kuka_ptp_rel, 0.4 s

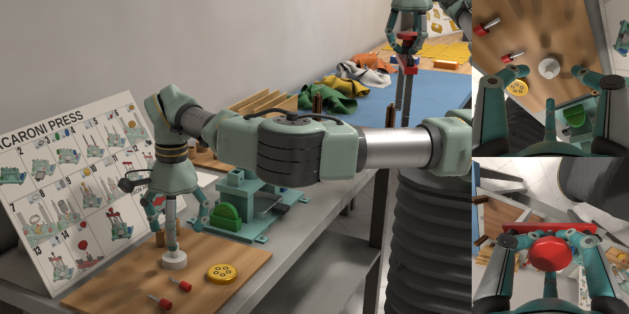R joints 133 62 -81 123 -107 152 114, 275 -296 338, 0 0 -100, 24 97 0, 20, tips 0 -19 145, 15 9 145, -15 9 146. L joints 95 42 -95 73 128 -108 -122, 591 324 80, 0 0 -100, 99 -13 0, 76, tips 0 46 147, 40 -23 147, -40 -23 146. Torso joints 276. Base. Camera 102 1189 620, 36 -86 -37, -92 -39 0

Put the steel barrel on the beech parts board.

R: GRIP(35.2)
R: SET_thumb({thumb_x 0.0, thumb_y -1.2, thumb_z 1.1})
R: SET_index({index_x 1.2, index_y -0.3, index_z 0.0})
L: PTP_REL {A1 6.96, A2 -4.58, A3 -1.60, A4 4.16, A5 7.47, A6 -4.58, A7 10.88}
L: GRIP(75.6)
